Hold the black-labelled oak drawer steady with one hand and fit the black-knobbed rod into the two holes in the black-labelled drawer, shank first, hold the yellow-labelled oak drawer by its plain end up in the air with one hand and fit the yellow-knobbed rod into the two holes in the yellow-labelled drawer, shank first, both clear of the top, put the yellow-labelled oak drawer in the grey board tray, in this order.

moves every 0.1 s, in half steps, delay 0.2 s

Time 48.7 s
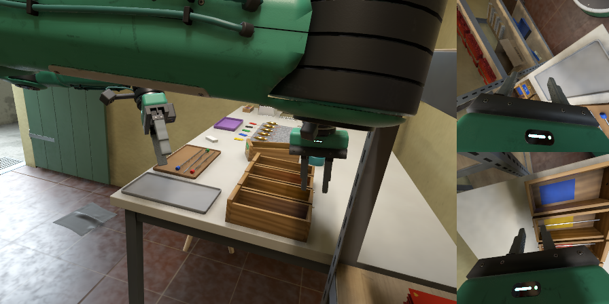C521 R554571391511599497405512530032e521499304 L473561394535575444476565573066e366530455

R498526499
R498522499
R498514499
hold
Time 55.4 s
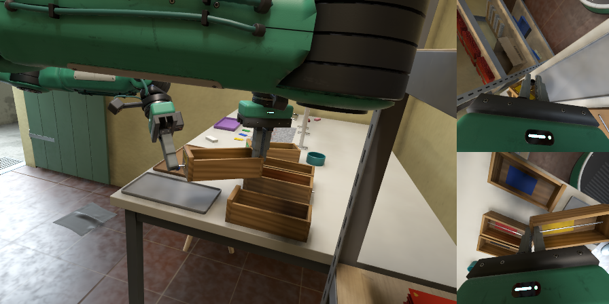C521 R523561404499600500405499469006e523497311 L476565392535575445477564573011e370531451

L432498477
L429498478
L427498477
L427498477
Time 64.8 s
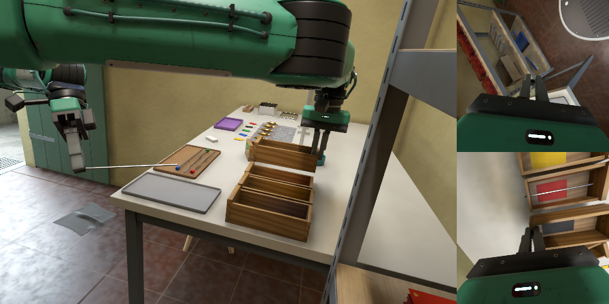C521 R565565428500600500404500529006e523498345 L434565379535575445477564573011e342534466

R431492460499468502500
R426494456501464503500
R422496455501462503500
R420498454499462502500
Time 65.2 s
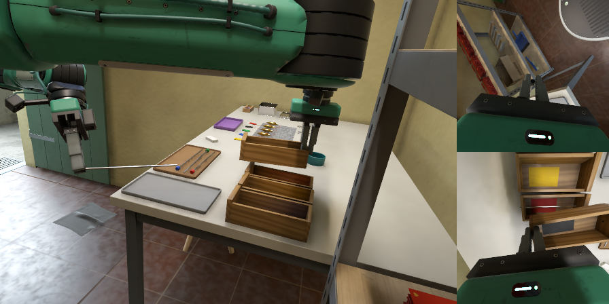C521 R554561422501600500401501511006e525497335 L434565379535575445477564573011e342534466

R420498454499462502500
R422498455499464502500
R426498460499470502500
R433498467499476502500
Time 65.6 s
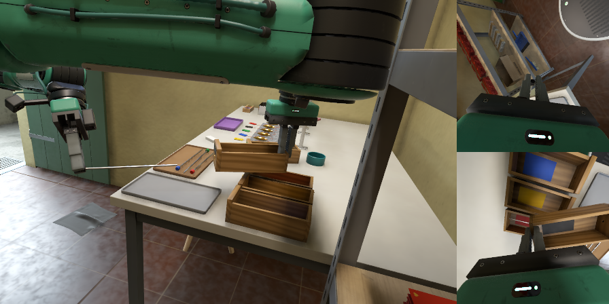C521 R538561412501600500402501483006e524497321 L434565379535575445477564573011e342534466

R444498476499486502500
R459498485
R475498492
hold
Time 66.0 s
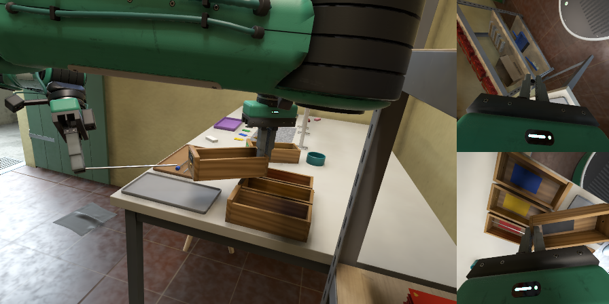C521 R525561405500600500405501469006e523498312 L434565379535575445477564573011e342534466

R496496499
hold
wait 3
L505498497
L511498497
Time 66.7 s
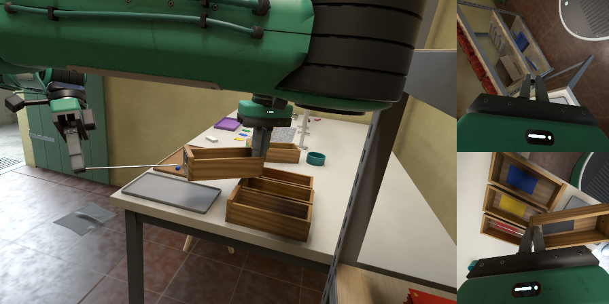C521 R524561405500600500405500469006e523498312 L434565379535575445477564573011e342534466

L513498498
L513498500
L508498500
L506498502
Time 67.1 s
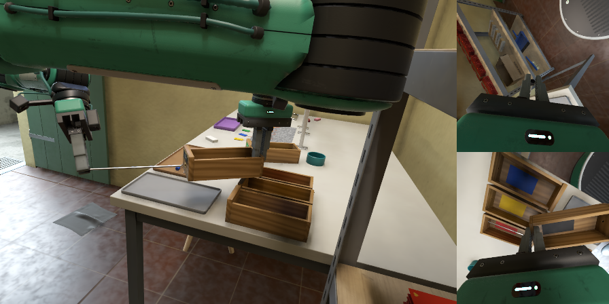C521 R524561405500600500405500469006e523498312 L437565379535575445477564573011e344534465

L506498502
L506498502
hold
L500498500
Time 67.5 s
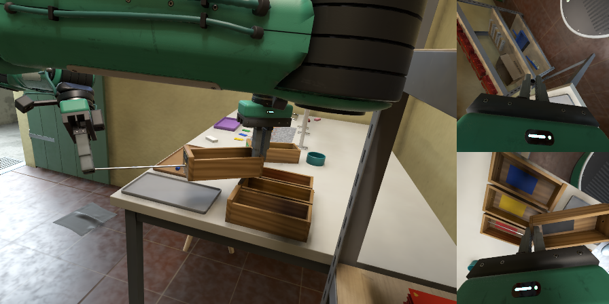C521 R524561405500600500405500469006e523498312 L439565380535575445477564573011e345534465

hold
hold
L508498500
L522498505
L536498511
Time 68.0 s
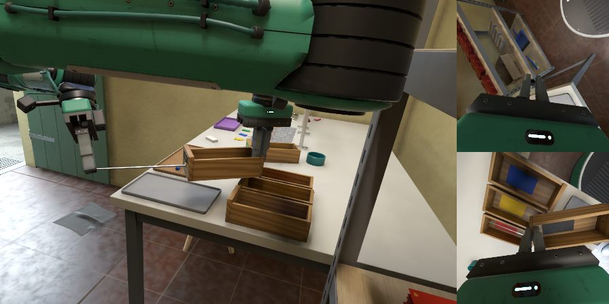C521 R524561405500600500405500469006e523498312 L439565380535575445477564573011e346534465

L546498514
L552498516
L555498517
L555498517
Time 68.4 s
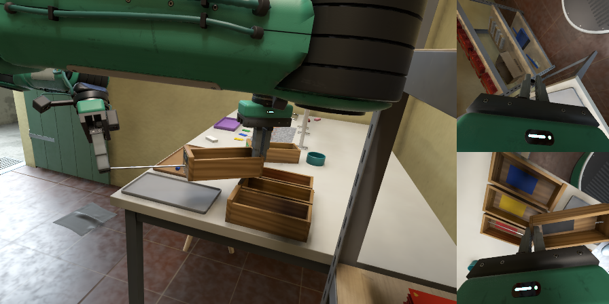C521 R524561405500600500405500469006e523498312 L447565382535575444477565573011e350533463

L557498518
L557496518
L557496518498498499500
L553498517
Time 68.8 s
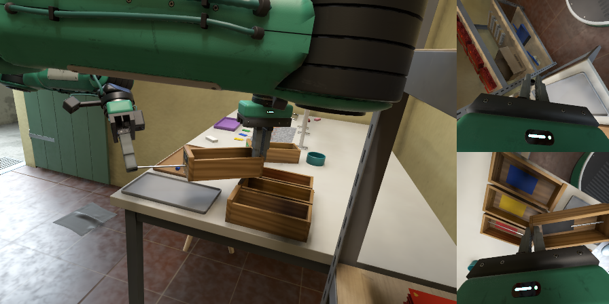C521 R524561405500600500405500469006e523498312 L458565386535575444477565573011e358533459

L548498515
L536498511
L527496508
L511498504
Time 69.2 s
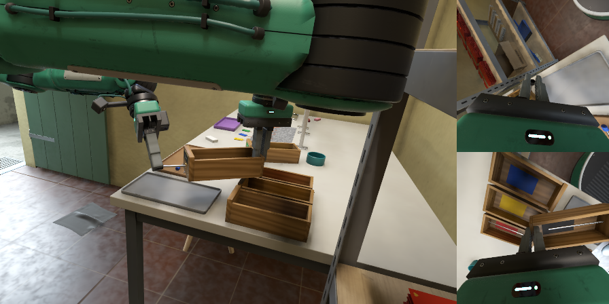C521 R524561405500600500405500469006e523498312 L471565390535575443477565572011e365532455

hold
L498498499
hold
hold
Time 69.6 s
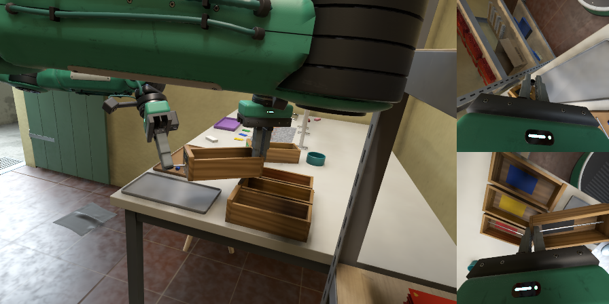C521 R524561405500600500405500469006e523498312 L475565391535575444477565572011e368531453

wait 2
L502498501501502498500
L506498502501502496500
L504498499
L501498498
hold
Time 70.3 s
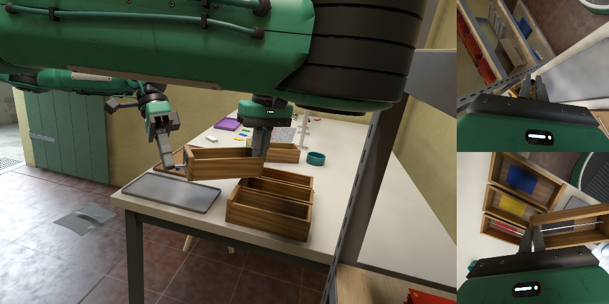C521 R524561405500600500405500469006e523498312 L476565391536575444478565572011e368531453

hold
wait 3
L500498500498498499500
L502498501
L502498501
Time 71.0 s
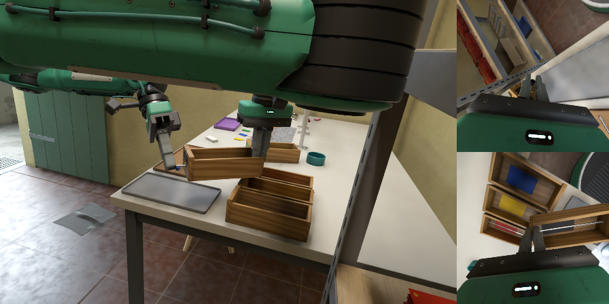C521 R524561405500600500405500469006e523498312 L476565391536574444478565572011e369531452

L504496499
L506496500
L508496502
hold
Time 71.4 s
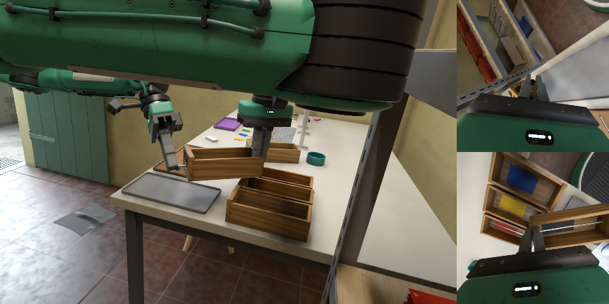C521 R524561405500600500405500469006e523498312 L477565392536574443477566572011e369532452

L504496501
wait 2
L498496499
L492496498
L489496496
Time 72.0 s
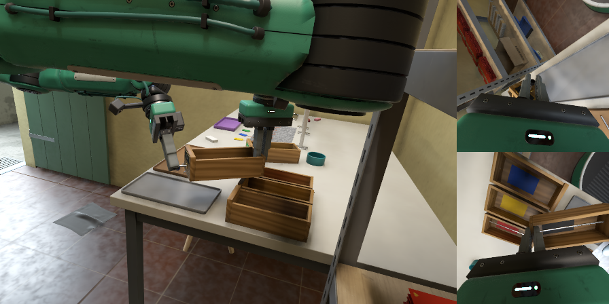C521 R524561405501600500405501469006e523498312 L478565392536574443478566572011e370531451

L487496496
L490498497
L494498498
hold
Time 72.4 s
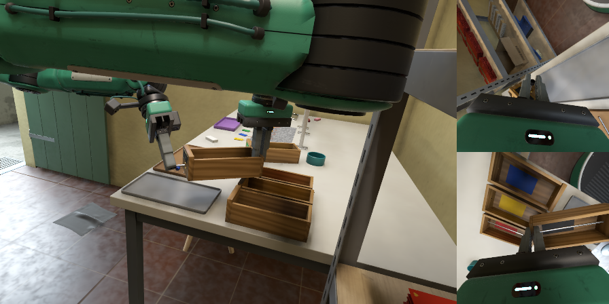C521 R523561405500600500405500469006e523498312 L476565391537574444478566572011e368532452

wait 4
L500498500498500499500
L502498501
L504498501498500499500
L504496501
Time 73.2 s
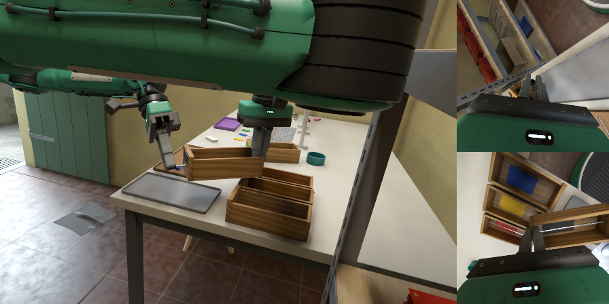C521 R524561405500600500405500469006e523498312 L476565392537573443478567571011e368532452

L506496502
L508498502
hold
hold
